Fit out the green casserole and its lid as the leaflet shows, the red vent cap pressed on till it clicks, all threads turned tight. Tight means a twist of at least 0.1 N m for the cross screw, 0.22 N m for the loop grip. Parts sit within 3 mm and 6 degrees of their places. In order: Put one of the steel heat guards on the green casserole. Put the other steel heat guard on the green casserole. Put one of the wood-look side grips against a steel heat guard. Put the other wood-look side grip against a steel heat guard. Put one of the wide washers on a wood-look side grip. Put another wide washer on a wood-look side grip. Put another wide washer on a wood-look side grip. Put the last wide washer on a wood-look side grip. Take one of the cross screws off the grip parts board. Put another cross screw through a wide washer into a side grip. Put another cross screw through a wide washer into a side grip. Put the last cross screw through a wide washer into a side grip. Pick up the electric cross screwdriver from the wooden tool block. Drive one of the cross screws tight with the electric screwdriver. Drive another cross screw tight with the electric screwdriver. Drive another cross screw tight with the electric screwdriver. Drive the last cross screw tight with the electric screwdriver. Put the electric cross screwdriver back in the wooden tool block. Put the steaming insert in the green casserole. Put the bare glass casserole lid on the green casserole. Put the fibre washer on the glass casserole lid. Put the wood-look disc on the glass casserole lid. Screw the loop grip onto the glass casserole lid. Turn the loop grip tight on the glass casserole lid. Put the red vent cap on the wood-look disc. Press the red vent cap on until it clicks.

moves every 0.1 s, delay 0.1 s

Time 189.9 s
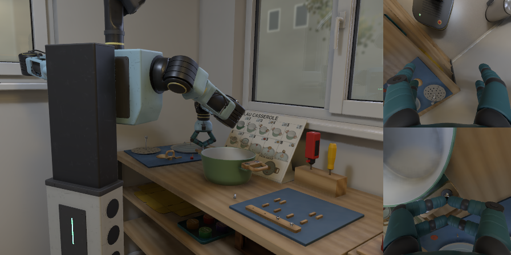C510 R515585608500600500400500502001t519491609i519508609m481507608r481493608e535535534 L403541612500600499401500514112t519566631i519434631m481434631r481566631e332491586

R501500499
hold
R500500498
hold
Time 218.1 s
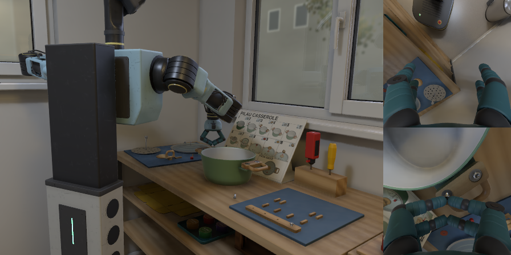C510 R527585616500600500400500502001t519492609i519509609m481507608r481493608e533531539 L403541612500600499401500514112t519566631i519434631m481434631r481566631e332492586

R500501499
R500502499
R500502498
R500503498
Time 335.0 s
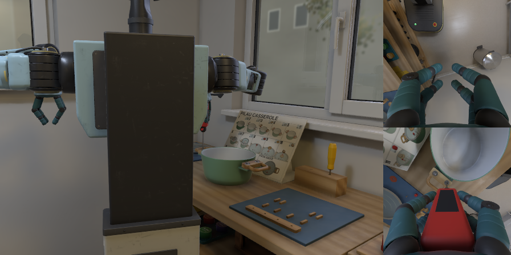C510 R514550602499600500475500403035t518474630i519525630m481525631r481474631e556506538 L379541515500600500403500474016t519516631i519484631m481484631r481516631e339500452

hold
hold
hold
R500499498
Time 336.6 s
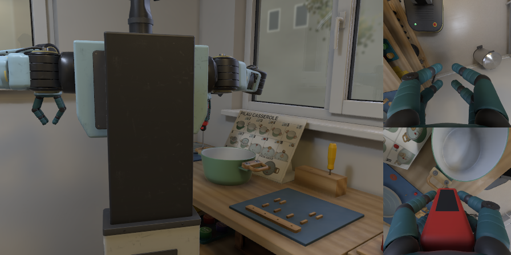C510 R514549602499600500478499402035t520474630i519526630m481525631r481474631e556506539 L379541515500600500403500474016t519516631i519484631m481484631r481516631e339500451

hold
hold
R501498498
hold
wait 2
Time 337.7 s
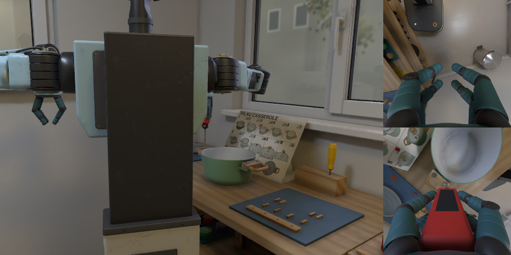C510 R518545596499600500482500402035t520474630i519526630m481525631r481474631e565505532 L379541516500600500403500474016t519516631i519484631m481484631r481516631e339500451

R555497425500489500500
R556498423499488500500
R555498423498488500500
R555499423498488500500
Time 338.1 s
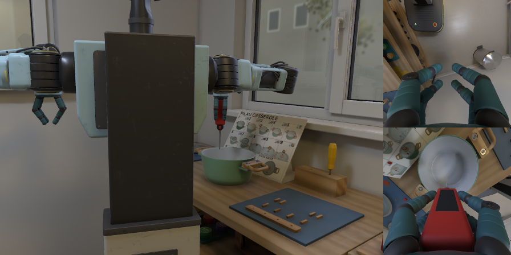C510 R535544573499600502494502400035t520474630i519526630m481525631r481474631e584501509 L379541515500600500403500474016t519516631i519484631m481484631r481516631e339500451

R553499425498489500500
R546500434498490500500e516482418
R536501447498492500500
R522501467
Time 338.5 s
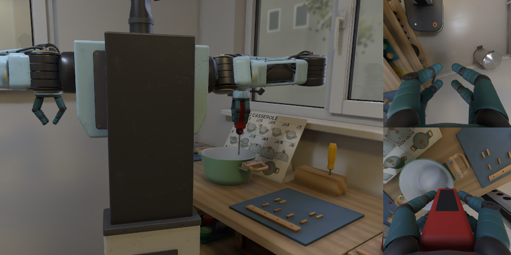C510 R552544551499600501506501400035t520474630i519526630m481525631r481474631e590495482 L379541515500600500403500474016t519516631i519484631m481484631r481516631e339500452

R511501483
hold
hold
hold
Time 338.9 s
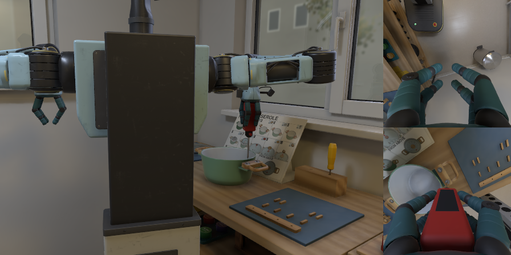C510 R555545545499600500509500400035t520474630i519526630m481525631r481474631e590494476 L379541516500600500403500474016t519516631i519484631m481484631r481516631e339500452

hold
hold
hold
hold
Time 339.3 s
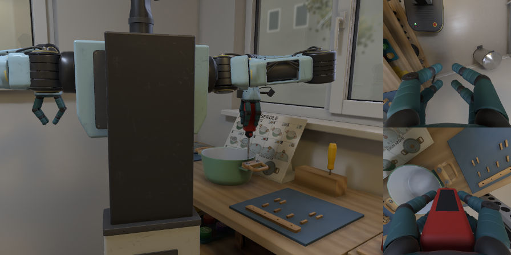C510 R556545545499600499509500400035t520474630i519526630m481525631r481474631e590494476 L379541515500600500403500474016t519516631i519484631m481484631r481516631e339500452

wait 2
R499499498
R499501498
R499503498
R499505499
R500505499
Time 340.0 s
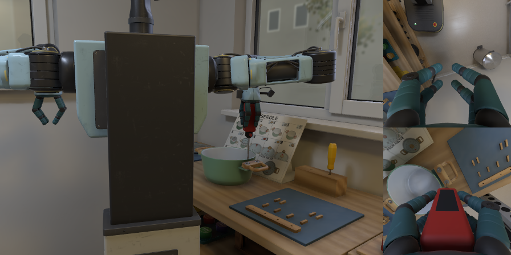C510 R555546544499600499509499400035t520474630i519526630m481525631r481474631e590494476 L379541516500600500403500474016t519516631i519484631m481484631r481516631e339500452

R500505499
R500504498501500500500
R499505498
R499504498
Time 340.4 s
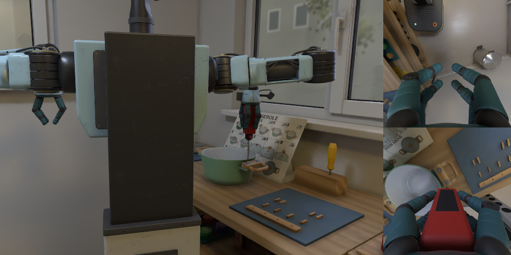C510 R555548545499600500509500400035t520474630i519526630m481525631r481474631e590494476 L379541516500600500403500474016t519516631i519484631m481484631r481516631e339500452

R499503498
R500501499
R500498499
hold
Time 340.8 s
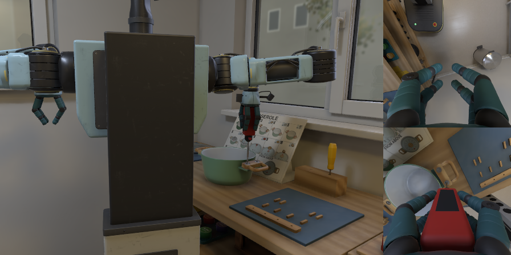C510 R555549544499600500509500400035t520474630i519526630m481525631r481474631e590494476 L379541515500600500403500474016t519516631i519484631m481484631r481516631e339500452

Rt499523492i501463481m501468486r501535483
hold
Ri501463481m501468486r501535483
Rt499523492i501464481m501468486r501535483
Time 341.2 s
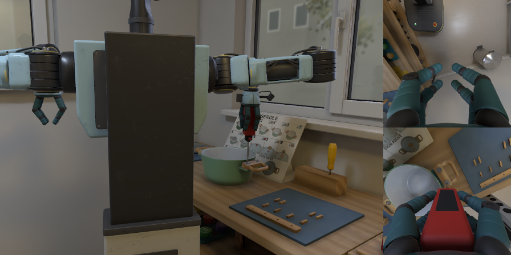C510 R555549545499600500509500400035t519474630i519526630m481525631r481474631e590494476 L379541516500600500403500474016t519516631i519484631m481484631r481516631e339500452

Ri501464481m501467486r501535483
R500500498i501464481m501467486r501535483
R500502498i501464481m501467485r501535483
R500503498i501464481m501467485r501535483
R500504499i501464481m501467485r501535483
R500504499i501464481m501467485r501535483
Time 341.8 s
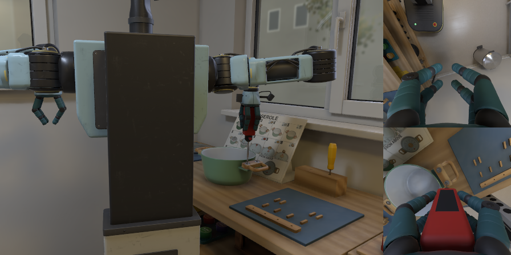C510 R555549544499600501509501400035t519474630i519526630m481525631r481474631e590494476 L379541515500600500403500474016t519516631i519484631m481484631r481516631e339500452

Ri501464481m501467485r501535483
R501503499i501464481m501467485r501535483
Ri501464481m501467485r501535483
Ri501464481m501467485r501535483
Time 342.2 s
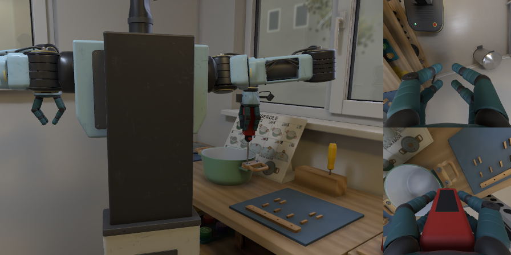C510 R555549544499600501509501400035t519474630i519526630m481525631r481474631e590494476 L379541515500600500403500474016t519516631i519484631m481484631r481516631e339500452

Ri501464481m501467485r501535483
Ri501464481m501467485r501535483
Ri501464481m501467485r501535483
R500503499i501464481m501467485r501535483
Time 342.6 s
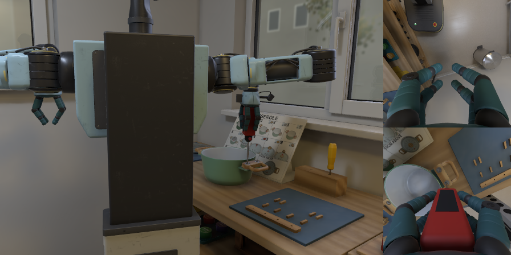C510 R555549544499600501509501400035t519474630i519526630m481525631r481474631e590494476 L379541515500600500403500474016t519516631i519484631m481484631r481516631e339500452

Ri501464481m501467485r501535483
Ri501464481m501467485r501535483
Ri501464481m501467485r501535483
Ri501464481m501467485r501535483
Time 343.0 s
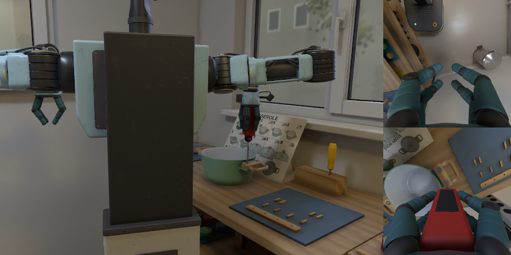C510 R555549544499600501509501400035t519474630i519526630m481525631r481474631e590494476 L379541515500600500403500474016t519516631i519484631m481484631r481516631e339500452

Ri501464481m501467485r501535483
Ri501464482m501467486r501535483
R501503499i501464482m501467486r501535483
Ri501464481m501467485r501535483
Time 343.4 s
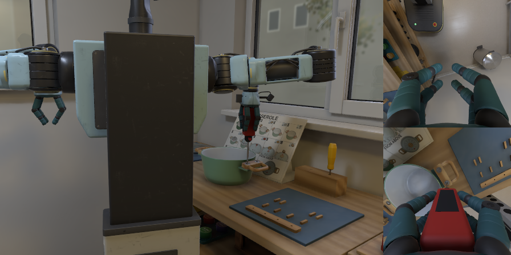C510 R555549544499600501509501400035t519474630i519526630m481525631r481474631e590494476 L379541515500600500403500474016t519516631i519484631m481484631r481516631e339500452

Ri501464481m501467485r501535483
Ri501464481m501467485r501535483
Ri501464482m501467486r501535483
Ri501464482m501467486r501535483
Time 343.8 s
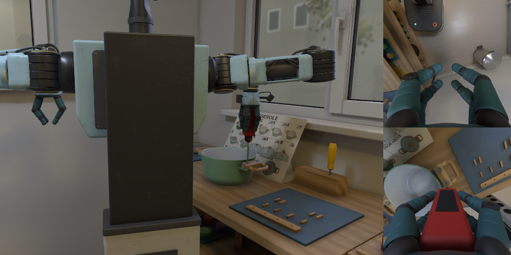C510 R555549544499600500509501400035t519474630i519526630m481525631r481474631e590494476 L379541515500600500403500474016t519516631i519484631m481484631r481516631e339500452

Ri501464482m501467485r501535483
Ri501464482m501467485r501535483
Ri501464482m501467485r501535483
Ri501464482m501467485r501535483
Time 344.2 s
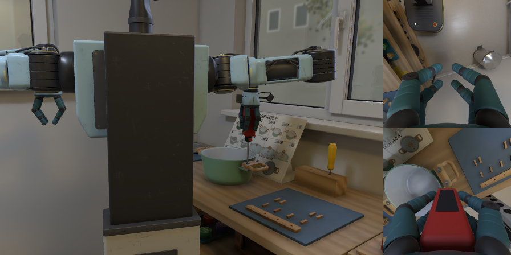C510 R555549544499600500509501400035t519474630i519526630m481525631r481474631e590494476 L379541515500600500403500474016t519516631i519484631m481484631r481516631e339500452

R500502499i501464482m501467485r501535483
R500503499i501464482m501467485r501535483
Ri501464482m501467485r501535483
Ri501464482m501467485r501535483
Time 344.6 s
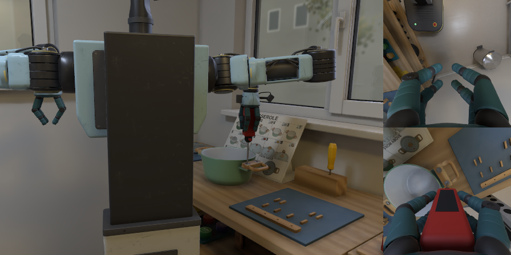C510 R555550544499600500509501400035t519474630i519526630m481525631r481474631e590494476 L379541515500600500403500474016t519516631i519484631m481484631r481516631e339500452

Ri501464482m501467485r501535483
Ri501464482m501467485r501535483
Ri501464482m501467485r501535483
Ri501464482m502467485r501535483
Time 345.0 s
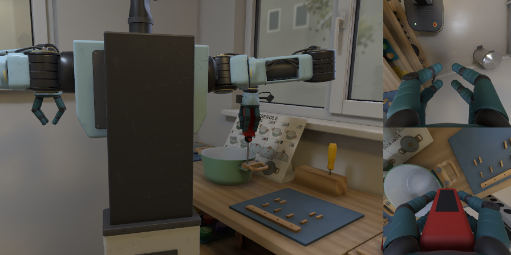C510 R555550544499600500509501400035t519474630i519526630m481525631r481474631e590494476 L379541515500600500403500474016t519516631i519484631m481484631r481516631e339500452

Ri501464482m502467485r501535483
Ri501464482m502467485r501535483
Ri501464482m502467485r501535483
Ri501464482m502467485r501535483
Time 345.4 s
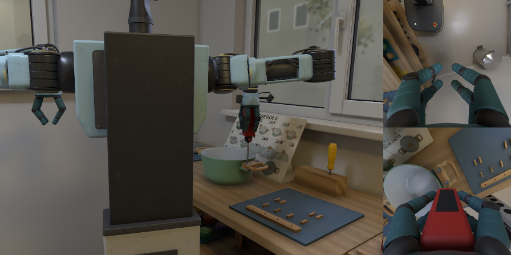C510 R555550544499600500509500400035t519474630i519526630m481525631r481474631e590494476 L379541515500600500403500474016t519516631i519484631m481484631r481516631e339500452

Ri501464482m502467485r501535483
Ri501464482m502467485r501535483
Ri501464482m502467485r501535483
Ri501464482m502467485r501535483
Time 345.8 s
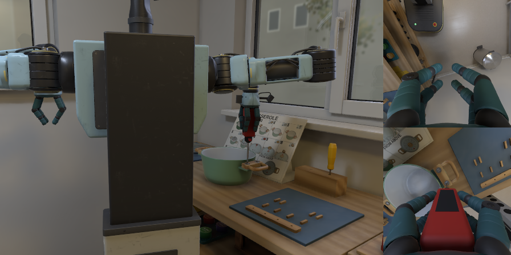C510 R555550545499600500509500400035t519474630i519526630m481525631r481474631e590494476 L379541515500600500403500474016t519516631i519484631m481484631r481516631e339500452

Ri501464482m502467485r501535483
Ri501464482m502467485r501535483
Ri501464482m502467485r502535483
Ri501464482m502467485r502535483
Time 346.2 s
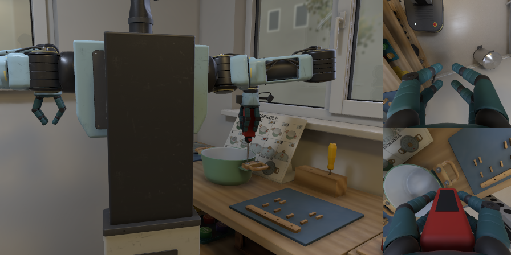C510 R555550545499600500509500400035t519474630i519526630m481525631r481474631e590494476 L379541515500600500403500474016t519516631i519484631m481484631r481516631e339500452

Ri501464482m502467485r502535483
Ri501464482m502467485r502535483
Ri501464482m502467485r502535483
Ri501464482m502467485r502535483
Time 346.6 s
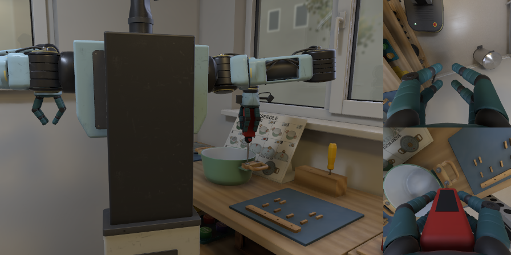C510 R555550545499600500509500400035t519474630i519526630m481525631r481474631e590494476 L379541515500600500403500474016t519516631i519484631m481484631r481516631e339500452

R500500498i501464482m502467485r502535483
Ri501464482m502467485r502535483
Ri501464482m502467485r502535483
Ri502464482m502467485r502535483
